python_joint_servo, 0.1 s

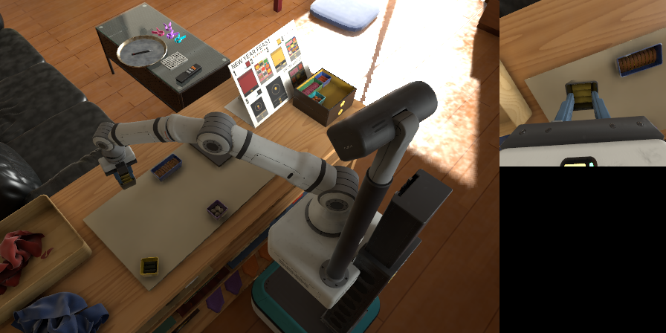R joints -33 60 51 0 68 46, 665 399 148, 1 0 -100, -21 -98 0, 34. Torso joints 494. Base. Camera -212 643 1308, 42 -41 -81, -70 -71 0
arm.servo_j([-0.584, 1.048, 0.897, -0.004, 1.193, 0.798])
arm.gripper.move(0.034)
torso.move(0.494)
base.move(0.000, 0.000, 0.000)

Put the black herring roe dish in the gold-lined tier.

arm.servo_j([-0.527, 0.905, 1.123, -0.005, 1.109, 0.829])
arm.gripper.move(0.038)
